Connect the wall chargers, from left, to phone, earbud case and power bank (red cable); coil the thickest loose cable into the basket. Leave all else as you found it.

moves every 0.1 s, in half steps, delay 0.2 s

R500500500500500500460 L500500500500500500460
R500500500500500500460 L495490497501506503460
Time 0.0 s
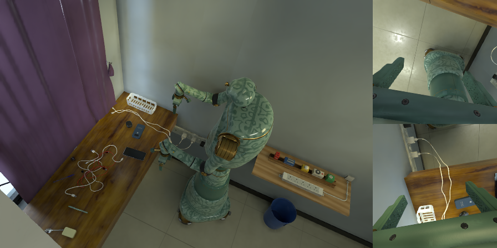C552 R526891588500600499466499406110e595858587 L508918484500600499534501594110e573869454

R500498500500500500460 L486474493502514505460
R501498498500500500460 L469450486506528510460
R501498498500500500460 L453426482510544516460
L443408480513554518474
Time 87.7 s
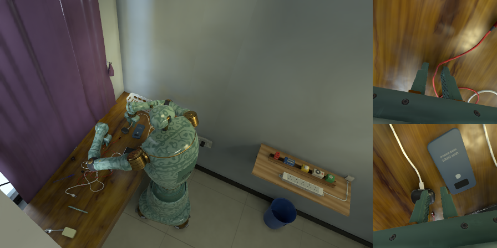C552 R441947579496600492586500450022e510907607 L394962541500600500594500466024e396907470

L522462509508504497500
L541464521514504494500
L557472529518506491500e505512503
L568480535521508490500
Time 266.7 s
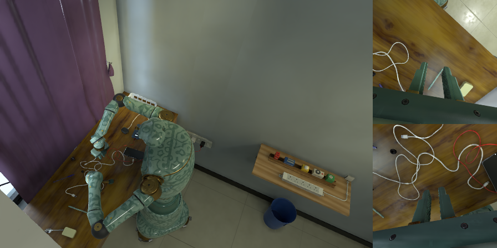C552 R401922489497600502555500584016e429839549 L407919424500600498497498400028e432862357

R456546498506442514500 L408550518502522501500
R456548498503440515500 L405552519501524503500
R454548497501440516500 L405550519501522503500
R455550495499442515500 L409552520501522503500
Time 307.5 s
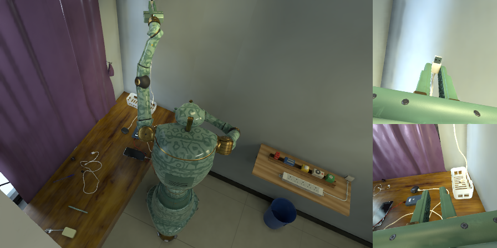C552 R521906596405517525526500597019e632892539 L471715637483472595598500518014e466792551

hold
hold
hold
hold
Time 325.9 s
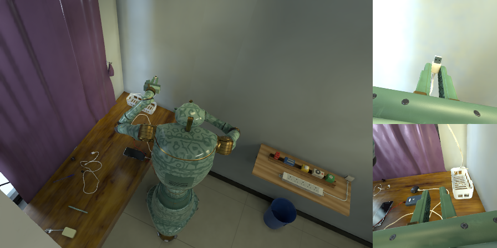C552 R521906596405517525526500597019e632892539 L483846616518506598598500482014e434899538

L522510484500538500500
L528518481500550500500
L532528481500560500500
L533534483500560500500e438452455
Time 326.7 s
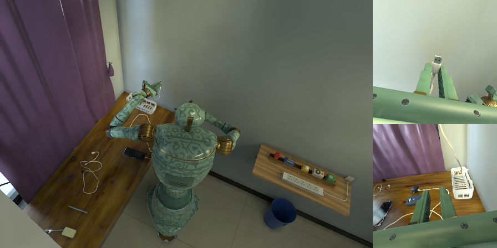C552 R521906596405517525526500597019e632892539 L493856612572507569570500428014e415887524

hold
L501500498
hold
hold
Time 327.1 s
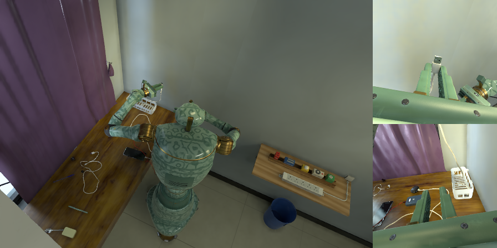C552 R521906596405517525526500597019e632892539 L495858612578507562562500421014e415887524

hold
L497506501
L494514504
L486524509499500502500
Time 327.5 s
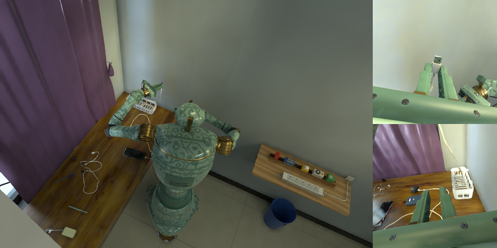C552 R521906596405517525526500597019e632892539 L495859612578507562562500421014e415887524

L483534511
L479544514499500502500
L477550518
L478546516499500502500
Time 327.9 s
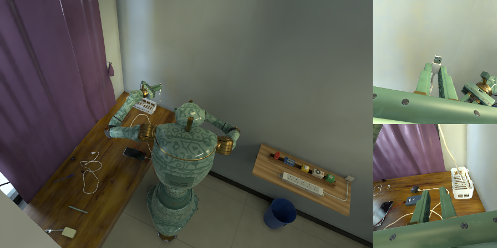C552 R521906596405517525526500597019e632892539 L492865614578508562562500421014e417890522

L482540513
L486530509496498503500
L491518504
L496506503
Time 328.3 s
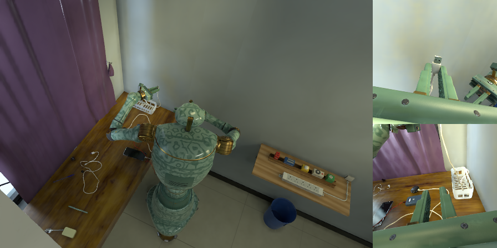C552 R521906596405517525526500597019e632892539 L487875617578510562562500422014e419894520

hold
hold
hold
L493496501502502501500
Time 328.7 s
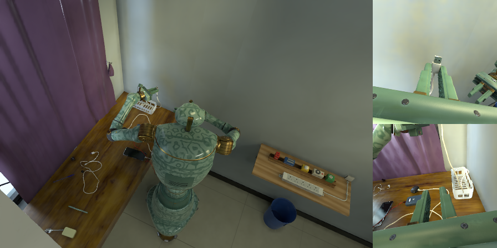C552 R521906596405517525526500597019e632892539 L487876618578511562562500422014e419894520

L487494504503504499500
L475490510501504498500
L466484514500506500500
L458484517500508500500
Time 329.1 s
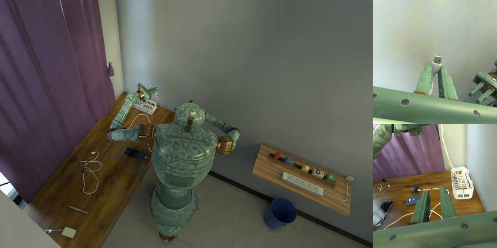C552 R521906596405517525526500597019e632892539 L484875619579510560561500420014e419894521

L451486520500508500500
L448492523500508500500
L450498524500508500500
L457502523500508500500
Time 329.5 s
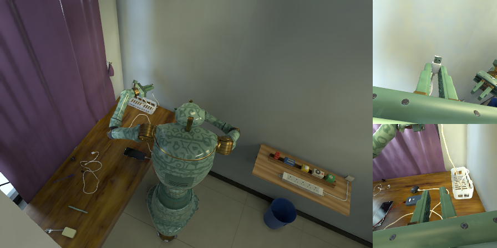C552 R521906596405517525526500597019e632892539 L473872623583510555555500417014e419891526

L463506519500506500500
L472506515500504500500
L484504510500502500500
L494500504500502500500
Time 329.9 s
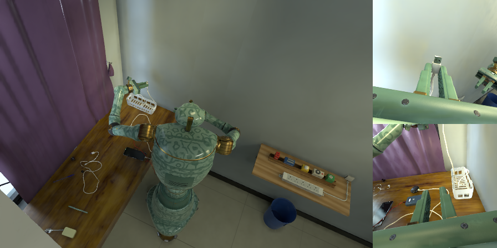C552 R521906596405517525526500597019e632892539 L465873628586510551551500414014e421889531

hold
hold
hold
L494496504500498500500
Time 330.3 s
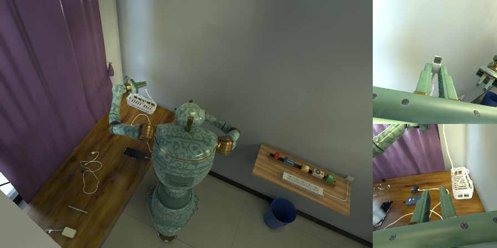C552 R521906596405517525526500597019e632892539 L464874628586510550550500414014e421889532

L485492508500494500500
L476488512501490498500
L468484519501486498500
L459480524501484498500
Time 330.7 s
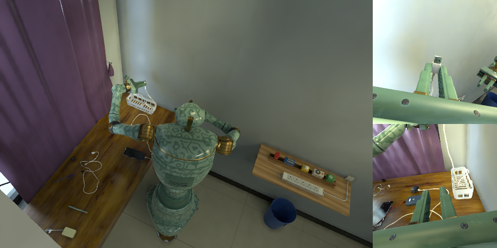C552 R521906596405517525526500597019e632892539 L462872630585510552553500415014e420888532

L452478527501482498500
L451484526500480500500
L454492524499482502500
L458504521497484505500
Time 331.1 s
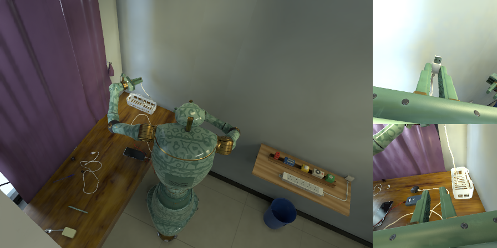C552 R521906596405517525526500597019e632892539 L453869635578508562562500422014e419886533

L461514518495486506500
L466520514493488505500
L470522510495490506500
L478516507495492506500
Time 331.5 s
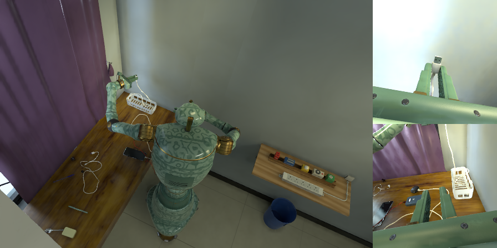C552 R521906596405517525526500597019e632892539 L443871640569513571572500430014e418884533

L488510505
L495504502499498502500
hold
hold
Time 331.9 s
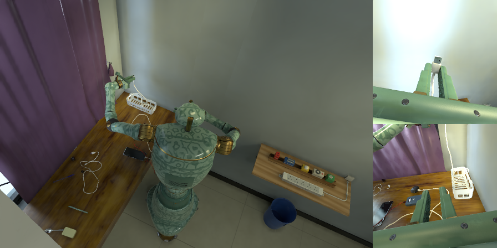C552 R521906596405517525526500597019e632892539 L439874641566517573574500433014e418883533

hold
L503500504500498500500
L505502512500496500500
L510502521500494500500
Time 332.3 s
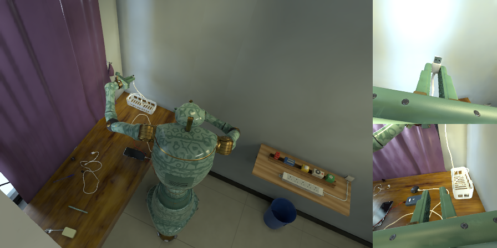C552 R521906596405517525526500597019e632892539 L439874641566517573574500433014e418883533

L512504529500492500500
L516506535500490500500
L517508538500488500500
L512514533500488500500
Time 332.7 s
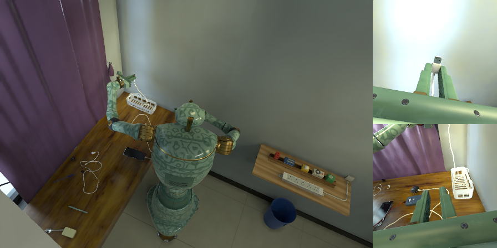C552 R521906596405517525526500597019e632892539 L441875647562517576577500437014e421884537

L508518529499488502500
L502526521497488501500e504504505
L497530514497488501500
L494532508496490503500
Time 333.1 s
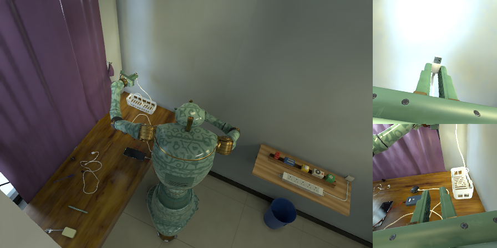C552 R521906596405517525526500597019e632892539 L444878654555518581583500444014e424885540

L495528504496492503500
L496520503
L499512502500498500500
L499506502500498500500
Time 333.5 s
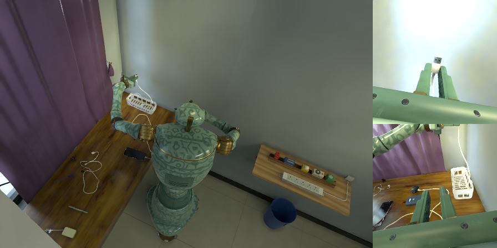C552 R521906596405517525526500597019e632892539 L443885656550521584586500449014e424887539

hold
hold
hold
hold
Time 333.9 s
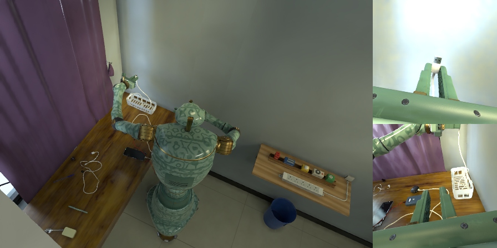C552 R521906596405517525526500597019e632892539 L443886656549521585587500450014e425888539

L497504496499498502500
L496510495497494501500
L490522493495490502500
L487532491494486504500
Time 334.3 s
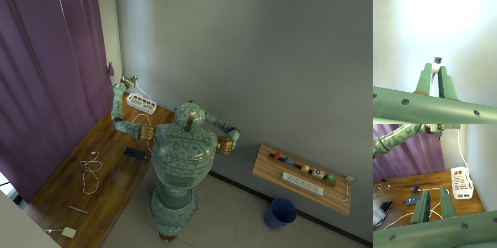C552 R521906596405517525526500597019e632892539 L442887656547522586588500452014e424888538

L482542491491482504500
L479550489488478505500
L479552489488476505500
L480550490487476504500
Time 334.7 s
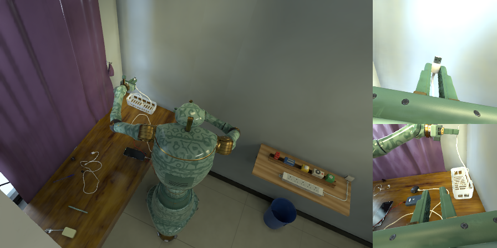C552 R521906596405517525526500597019e632892539 L438897654535529589593500464014e421888533

L483552494485476503500
L484554496482474504500
L483556498478470504500
L482552500476468503500
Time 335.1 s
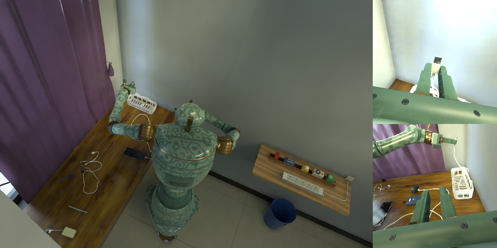C552 R521906596405517525526500597019e632892539 L435907653520538590598500479014e421890531

L484546501479470502500
L488540501481474502500
L491530500487480500500
L496518500491488500500
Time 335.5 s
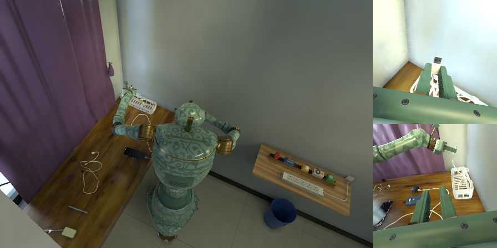C552 R521906596405517525526500597019e632892539 L431919653497554584600500503014e428895535

L498508499
hold
hold
hold
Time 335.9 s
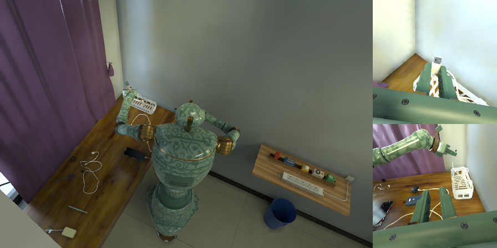C552 R521906596405517525526500597019e632892539 L430921653493557582600500509014e430896536

L500504500498496499500
L502510501494494499500
L504518505489490499500
L506526505487484498500
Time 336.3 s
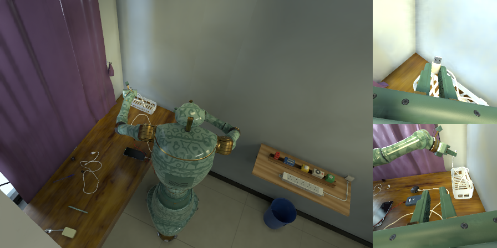C552 R521906596405517525526500597019e632892539 L430922653492558581599500510014e431896537

L507536508486480497500
L507540508481478497500
L508542506479478496500
L511540505480478494500
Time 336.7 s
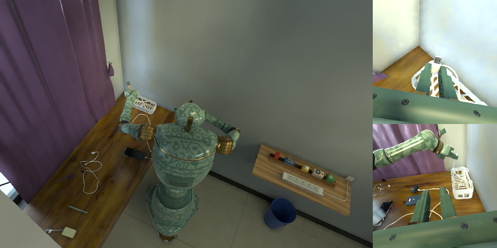C552 R521906596405517525526500597019e632892539 L431929655484566573597500522014e439897544

L511536505485480494500
L509530505487482495500
L505522503490486497500
L504512502494492499500
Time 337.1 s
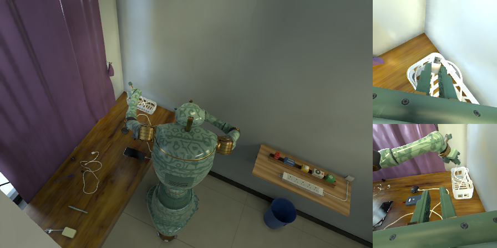C552 R521906596405517525526500597019e632892539 L433938656476576560593500537014e448895552

L503504499496496498500
hold
hold
L498498499
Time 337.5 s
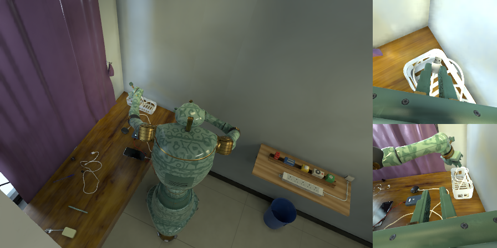C552 R521906596405517525526500597019e632892539 L434940657474579556590500543014e450894554

hold
R498498499e504498506 L500498500e498508499
Re508500511 L500496500e496516500
Re511502513 Le492524498
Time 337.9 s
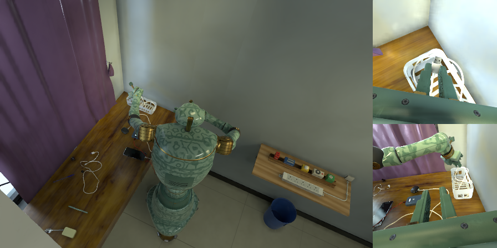C552 R521906596405517525526500597019e632892540 L434940657474579556590500543014e450895554

R501496498e512502515 Le491528500
Re515500519 Le491532500
Re515498523 Le492536503
R500498500e516498526 Le492538503
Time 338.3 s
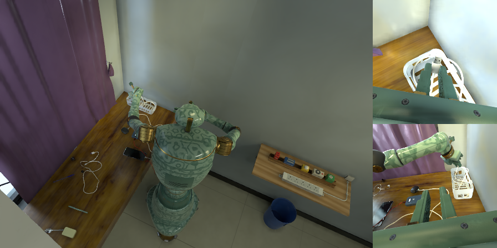C552 R521906596405517525526500597019e634892543 L434940657474579556590500543014e448901554

Re516494526 Le493538505
Re515490528 Le493538505
Re514486530 Le494540508
Re514480530 Le494540508
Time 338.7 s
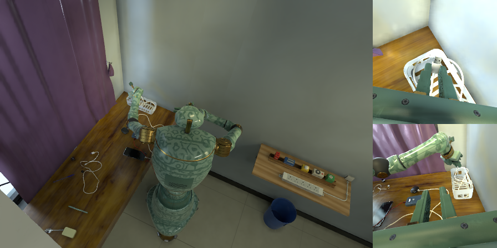C552 R521906596405517525526500597019e638891549 L434940657474579556590500543014e446909555

R500500500500502500500e511470531 Le495536509
Re507454530 L500498500e495532509
Re501442530 L500500500e497530510
Re496446525 Le498526508
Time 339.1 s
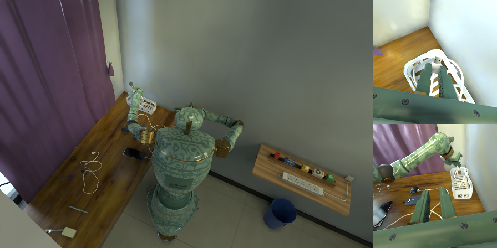C552 R521906596405517526526500596019e640884556 L434940657474579556590500543014e445917557

Re496462516 Le498522508
Re497482510 L500500500e499518506
R501500498e499492506 Le500512504
Re498496504
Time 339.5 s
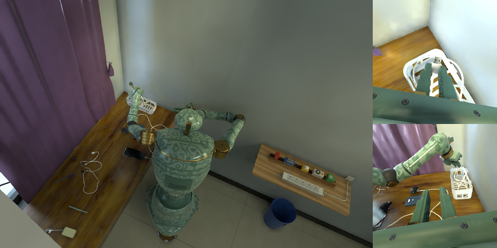C552 R521906596405517526526500596019e639876560 L434940657474579556590500543014e445922559

hold
hold
hold
L500502500495500497500
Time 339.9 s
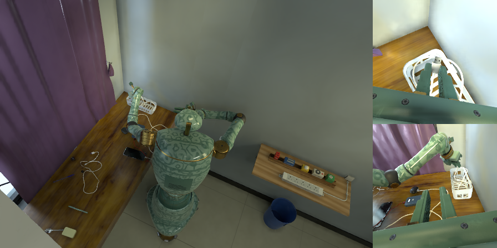C552 R521906596405517526526500596019e639875560 L434940657474579556590500543014e445923559

L499502502489500495500
L497502505481498493500
L498502508474496489500
L500502509470494484500
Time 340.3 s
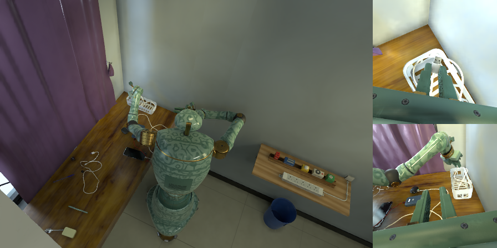C552 R521906596405517526526500596019e639875560 L433941658476582551590500543014e447919563

L501502507472494485500
L500498504479496489500
L502498501486498493500
hold
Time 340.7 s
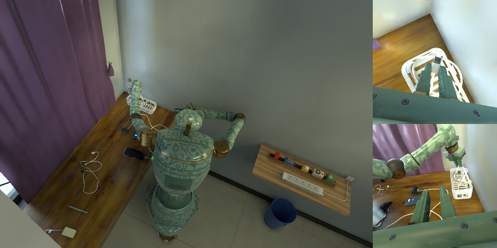C552 R521906596405517526526500596019e639875560 L433942660484593532589500547014e452906573

hold
hold
L498502499498500499500
L498510499496500498500
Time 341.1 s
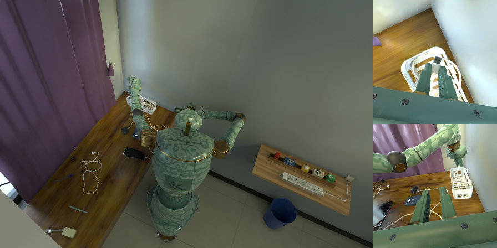C552 R521906596405517526526500596019e639875560 L433942660486595527588500547014e453904575

L501518498495500497500
L502524496495500497500
L501524494495500497500
L503524490
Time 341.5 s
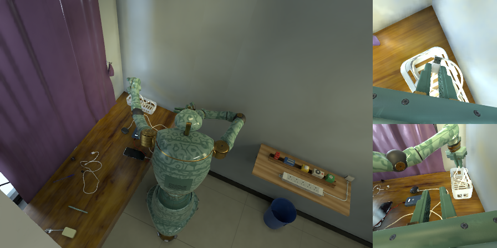C552 R521906596405517526526500596019e639875560 L433945660487596524588500547014e454902576

L505526489498500499500
L505526489498500499500
L504526488
L503526490
